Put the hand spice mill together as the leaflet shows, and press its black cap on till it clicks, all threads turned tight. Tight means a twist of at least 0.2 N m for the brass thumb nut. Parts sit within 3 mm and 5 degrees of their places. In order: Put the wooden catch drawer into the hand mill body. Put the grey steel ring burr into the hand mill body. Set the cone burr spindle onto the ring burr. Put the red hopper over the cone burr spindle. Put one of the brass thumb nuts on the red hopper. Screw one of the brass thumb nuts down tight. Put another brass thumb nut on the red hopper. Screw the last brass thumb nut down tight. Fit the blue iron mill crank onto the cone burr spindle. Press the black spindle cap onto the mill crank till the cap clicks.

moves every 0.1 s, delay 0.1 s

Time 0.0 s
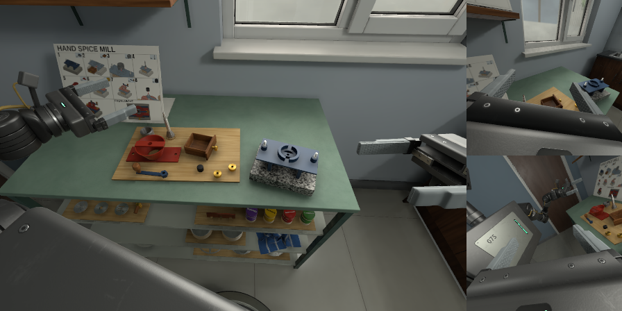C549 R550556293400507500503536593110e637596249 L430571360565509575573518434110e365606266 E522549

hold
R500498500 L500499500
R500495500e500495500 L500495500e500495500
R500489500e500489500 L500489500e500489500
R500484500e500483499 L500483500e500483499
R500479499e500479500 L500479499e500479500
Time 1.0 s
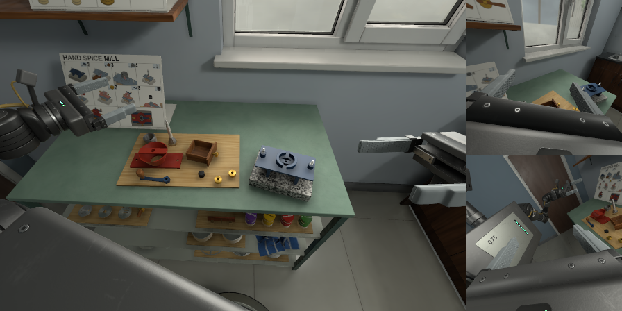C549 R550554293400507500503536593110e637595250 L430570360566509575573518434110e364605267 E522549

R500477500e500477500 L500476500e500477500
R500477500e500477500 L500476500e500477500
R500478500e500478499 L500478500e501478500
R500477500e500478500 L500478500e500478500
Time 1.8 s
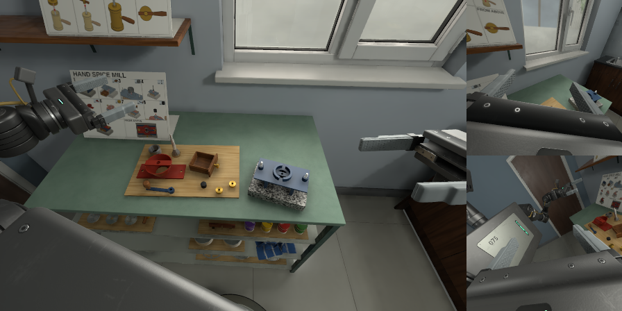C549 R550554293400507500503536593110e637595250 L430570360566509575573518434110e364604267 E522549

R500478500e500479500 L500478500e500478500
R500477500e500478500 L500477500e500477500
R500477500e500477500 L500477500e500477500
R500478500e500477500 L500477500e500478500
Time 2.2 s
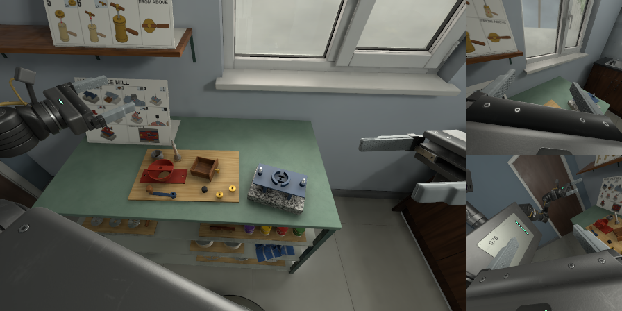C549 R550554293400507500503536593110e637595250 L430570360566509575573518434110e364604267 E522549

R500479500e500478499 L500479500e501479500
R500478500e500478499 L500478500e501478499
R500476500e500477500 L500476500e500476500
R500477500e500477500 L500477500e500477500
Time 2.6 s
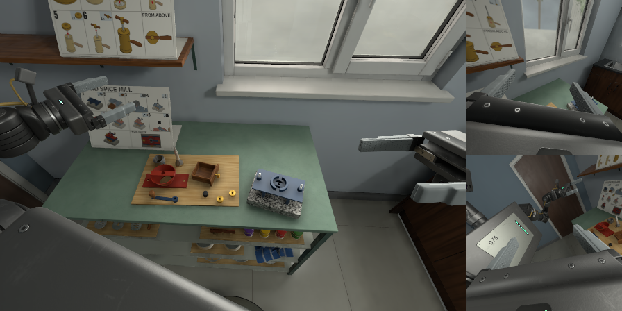C549 R550554293400507500503536593110e637595250 L430570360565509575573518434110e364604267 E522549

R500478500e500478499 L500479500e501478499
R500482500e500480497 L500482500e502481497
R500486500e500483497 L500485500e503484497
R500492499 L501491499e502491498
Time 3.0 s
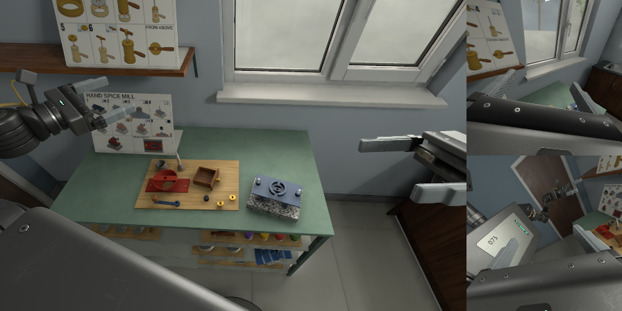C549 R550555293400507500503536593110e637595250 L430571361565509575573518434110e364605266 E522549

hold
R501499500
hold
hold
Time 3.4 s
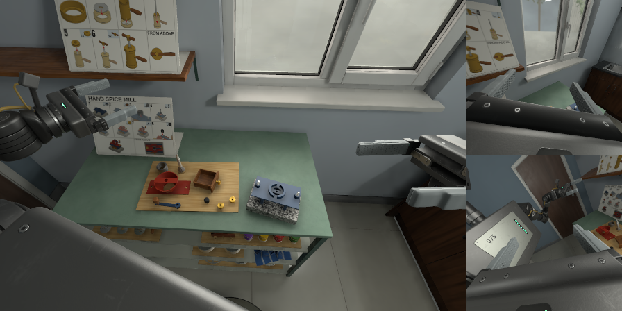C549 R550556293400507500503536593110e637596249 L430572360565509575573518434110e365606266 E522549

hold
hold
L500500500
L502501501499500499500
L505504502498501498500
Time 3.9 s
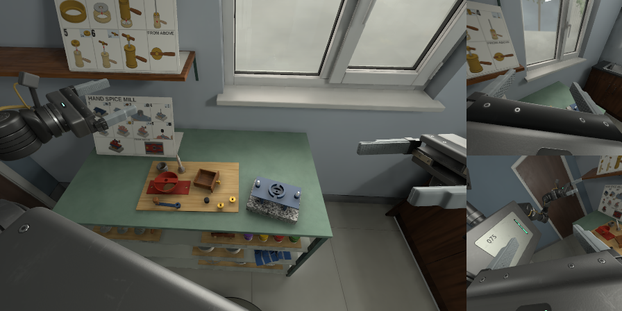C549 R551556293400507500503536593110e637596249 L431572360566509575573518434110e365606266 E522549

L509506503496501497500
L512509504494502496500e504503510
L516511505493502496500e505505513
L519514506492503495500e507506515
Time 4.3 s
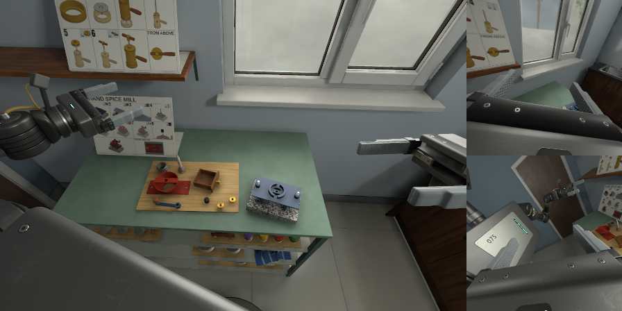C549 R551556293400507500503536593110e637596249 L434575362567510573572511432110e365606268 E522549

L523516506490503495500e507505517
L527518506488503494500e508505519
L531520505487504494500e509505522
R500500500 L534523504486504494500e510505523
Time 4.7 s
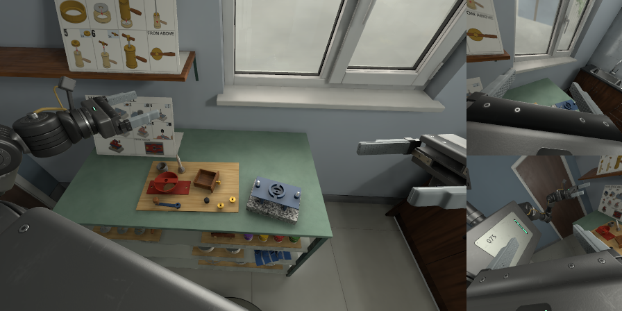C549 R551556293400507500503536593110e637596249 L444581364571515569570495429110e368609275 E522549

L537524503485504495500e511504525
L540525501484505496500e512503527
L542526499483505497500
L543528497483505498500
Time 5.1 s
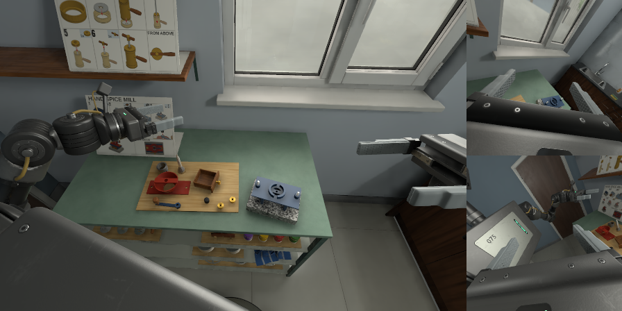C549 R550556293400507500503536593110e637596249 L458591365576523560564476427110e373611284 E522549

L544530495482504499500
L544531492482504500500
L542531490482504502500e514495532
L539533487483504504500e513492532
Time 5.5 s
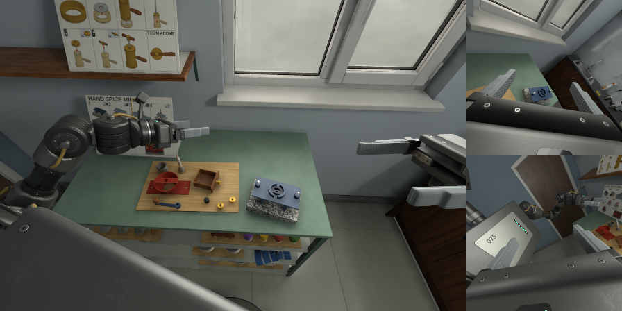C549 R550556293400507500503536593110e637596249 L476603364580535549560458432110e379611296 E522549

L535534486484503506500e513489532
L531535485484502508500e514489531
L526536485485500509500e514486531
L520537485486499511500e514485530
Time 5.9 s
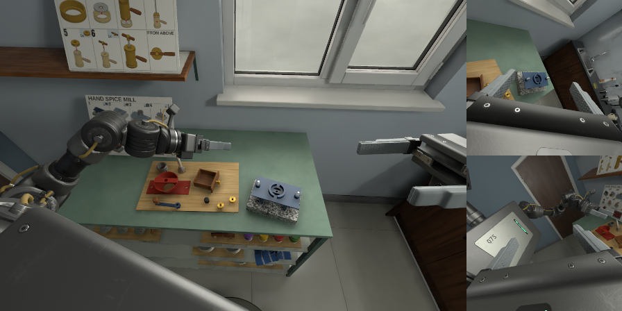C549 R550556293400507500503536593110e637596249 L489616359578551537562449440110e384608308 E522549

L514537485488498512500e513484528
L508537487489498513500e512481527
L501537489491497514500e511481525
L494535492493496514500e510480523
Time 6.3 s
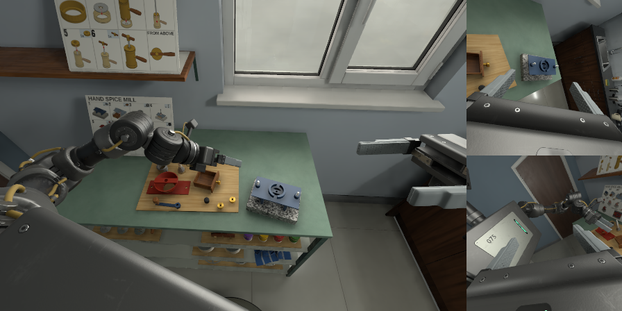C549 R550556293400507500503536593110e637596249 L494631353567568530572451451110e389602319 E522549

L489533494494494515500e509480523
L484531496495493515500e509479522
L480528499497493514500e508479518
L476526501499493514500e506479516
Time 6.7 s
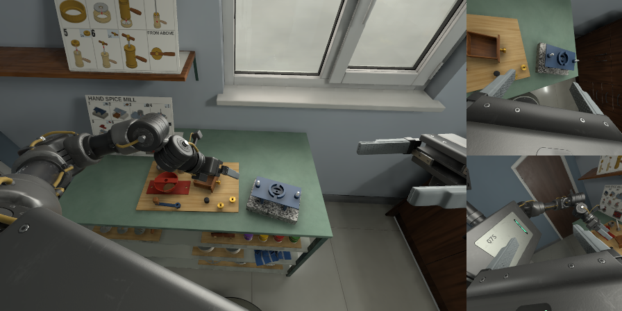C549 R550556293400507500503536593110e637595249 L490643351551581529584462460110e393594328 E522549

L473523504500493514500e506479515
L471521506500493513500e506479514
L470517507501493512500e504480512
L470514507502493511500e504482510
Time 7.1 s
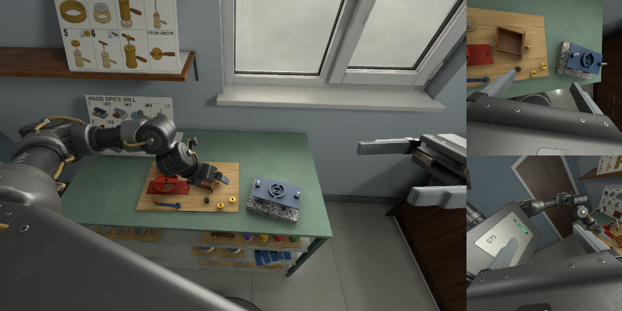C549 R550556293400507500503536593110e637595249 L479652353533589532592477469110e395586334 E522549

L471511508503493510500e503485508
L473509508503494509500e503486507
L475507507502495508500e503487506
L478505507502495507500e502488506
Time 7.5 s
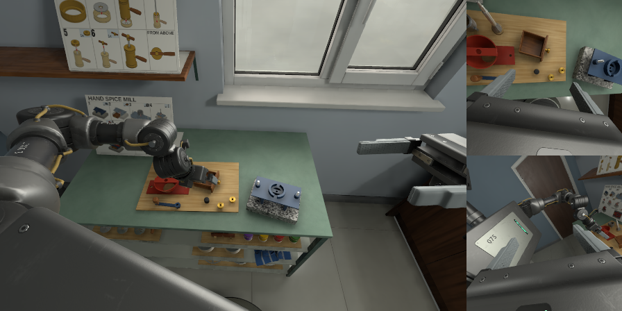C549 R550556293400507500503536593110e637595249 L468657356518591538597491477110e396580337 E522549

L481504506502496506500e502491504
L484502505502497505500e501493503
L488501504502498503500e502494501
L492500503501498502500
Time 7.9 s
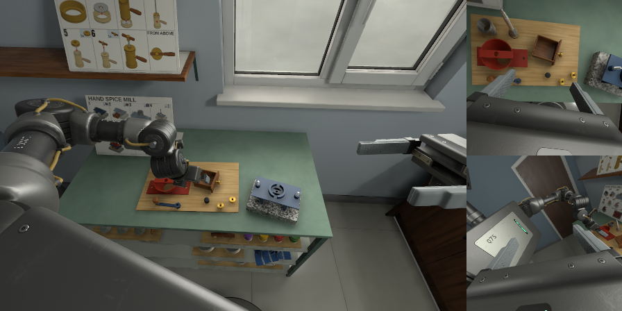C549 R550556293400507500503536593110e637596249 L461658358509591541598499481110e396576338 E522549

hold
hold
hold
B500500499
B500500492
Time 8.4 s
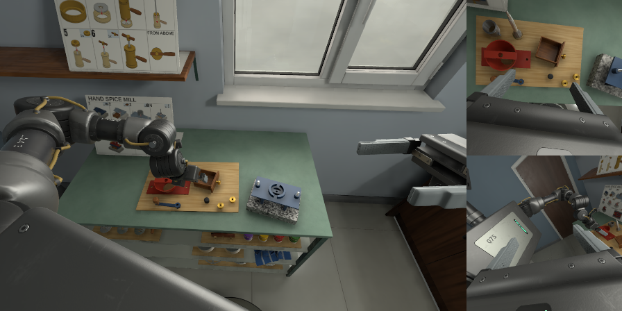C549 R550556293400507500503536593110e637596249 L459658358507591541599500483110e396575339 E522549

B500500479
L501500500 B500500464
B500500451
R503500498 L503500499 B500500442
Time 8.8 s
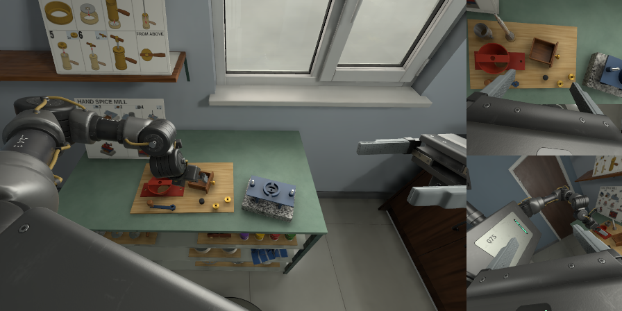C549 R551556293400507500503536593110e638596249 L460658358508591541599500483110e397575338 E522549

B500500434
L501500499 B500500427
R500500499 B500500425
L500499500 B500500426
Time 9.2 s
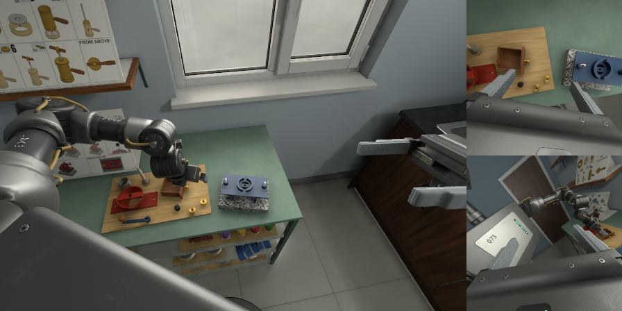C549 R551556293400507500503536593110e637596249 L460658358507591541599500483110e396575339 E522549

B500500427
B500500433
B500500440
B500500452
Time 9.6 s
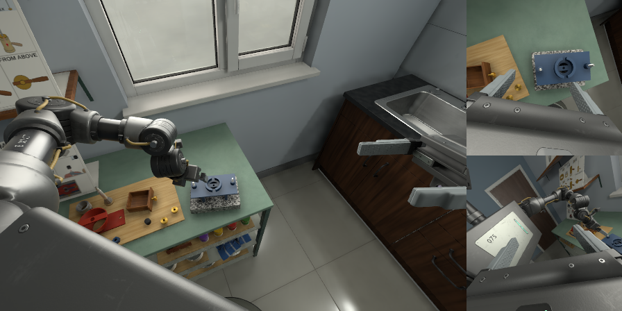C549 R551556293400507500503536593110e637596249 L460658359507591541599500483110e396575339 E522549

B500500465
L498500500 B500500477
R498499501 L498500500
R498499501 L497500500
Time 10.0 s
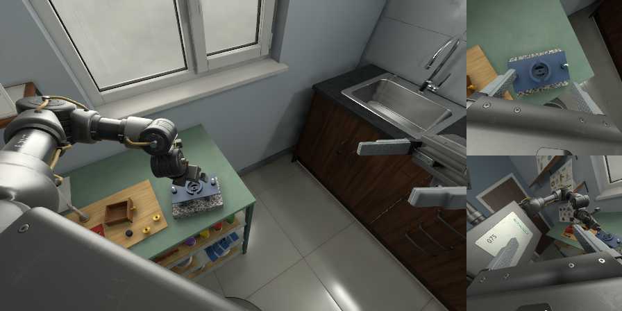C549 R551556293400507501503536593110e637596249 L460658359507591541599500483110e396575339 E522549

R498500501
hold
L501500499
hold
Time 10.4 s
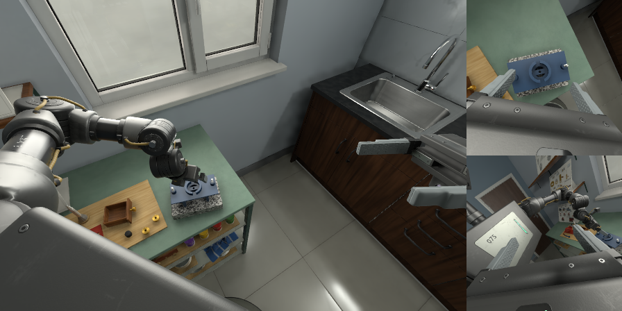C549 R550556293400507500503536593110e637596249 L459658359507591541599500483110e396575338 E522549

hold
hold
hold
E503500
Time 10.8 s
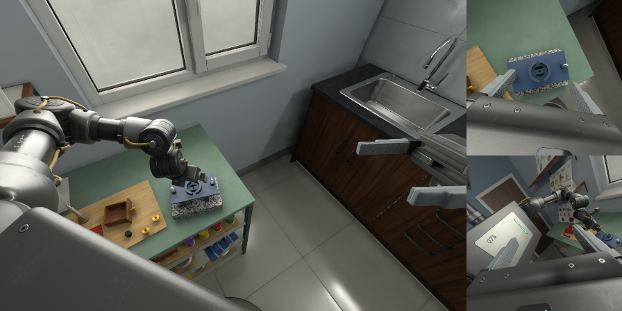C549 R550556293400507500503536593110e637596249 L459658358507591541599500483110e396575339 E522549

E521503
E552507
E585511
E607513
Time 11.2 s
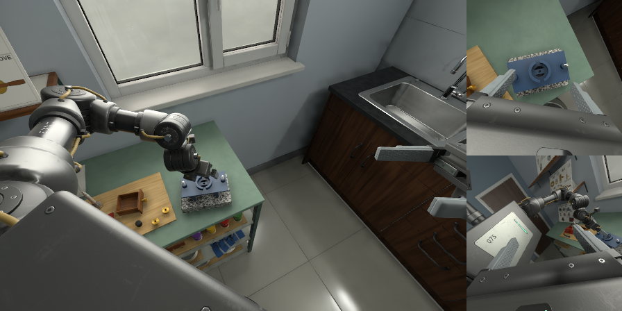C550 R558556287401507512514536592110e638595233 L475658363512591540596500471110e410575351 E529550

E612514
E597512
E566508
hold
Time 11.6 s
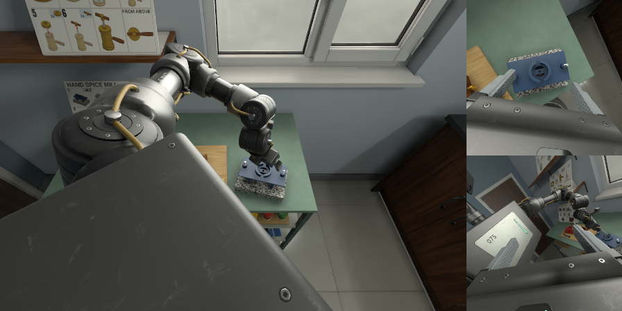C553 R576554257416507554553536577110e626594173 L535657361528591531574500432110e471574379 E555553

hold
hold
hold
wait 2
L497501501499498500500
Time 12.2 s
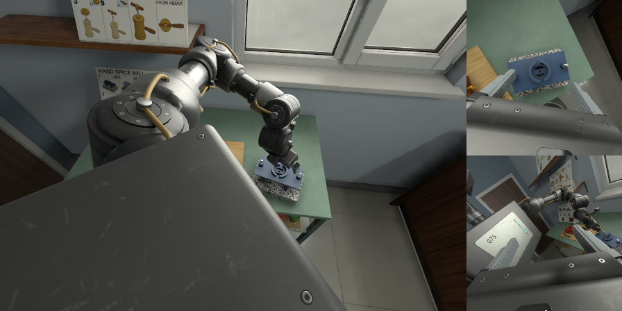C554 R578554251421507561559536573110e621594164 L545657358531591529568500427110e483574381 E560554

L493502503498495500500
L486505507495488500500
L481507510493482499484
L477508513492477499500
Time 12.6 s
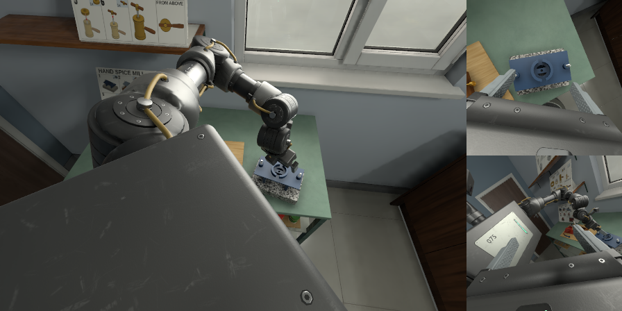C554 R578554251421507561559536573110e621594164 L543658359529592528573498432110e480574381 E560554

L476508513492475498464
L475509513493474498500
L475509513494473497470
L476509513495473497500
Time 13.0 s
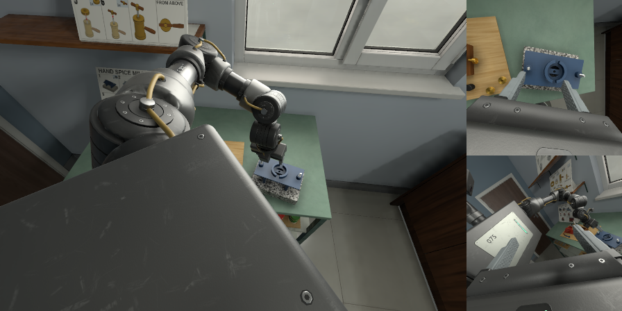C554 R578554251421507561559536573110e621594164 L533661364522594527591490460068e473573381 E560554

L476510513495473497492
L476510513495473498500
L476511513495474498500
L476511514495473497500
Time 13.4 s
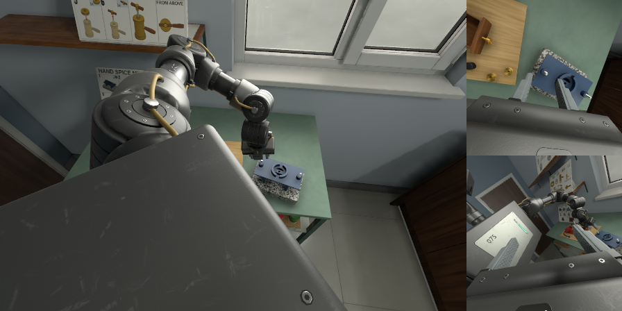C554 R578554251421507561559536573110e621594164 L524665369516595527599485496046e465573381 E560554

L476512513496473497500
L476513513497473498500
L476514512497473498500e490498499
L476515513497473498500
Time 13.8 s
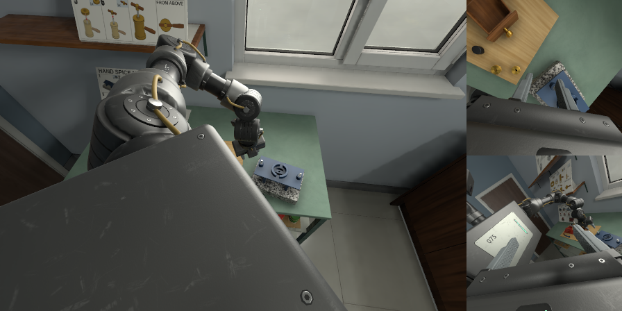C554 R578554251421507561559536573110e621594164 L515670374510596526593482533046e459573381 E560554

L476516513497473499500
L476517512497473500500
L475516512496472502500
L475516512495472505500
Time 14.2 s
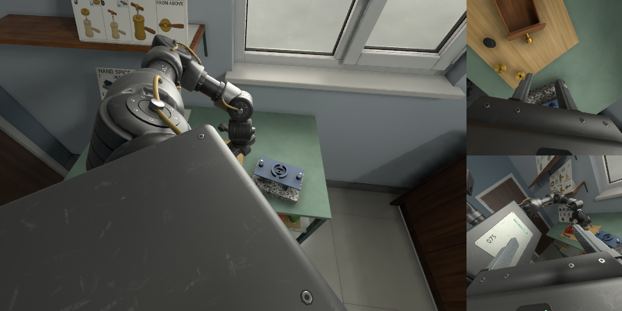C554 R578554251421507561559536573110e621594164 L505676379502597524574482565046e455574380 E560554

L475516511494473507500
L475518510494475508500
L475518510494478509500
L479517509496484508500
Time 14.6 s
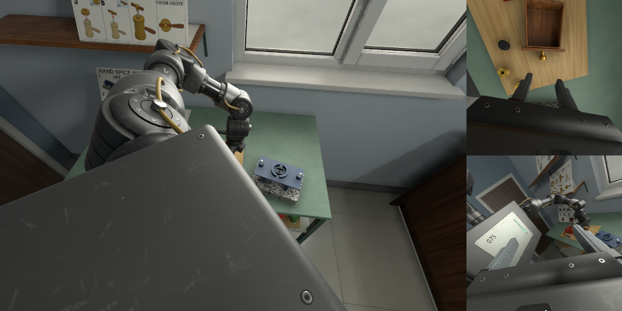C554 R578554251421507561559536573110e621594164 L495683384487598515547493588046e457576380 E560554

L485516506497490505500
L491513503
L496508501500499501500
L499504500
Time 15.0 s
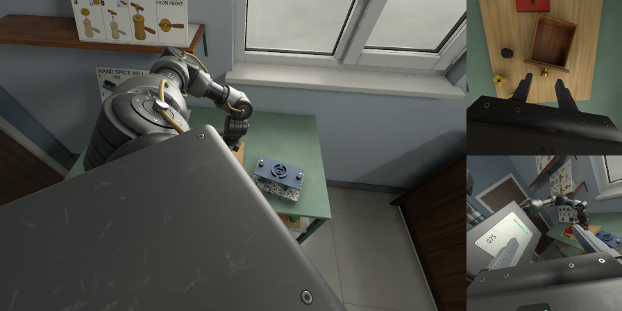C554 R578554251421507561559536573110e621594164 L489689386478597507532500595046e460580379 E560554

L500501500
hold
hold
hold
L501503500
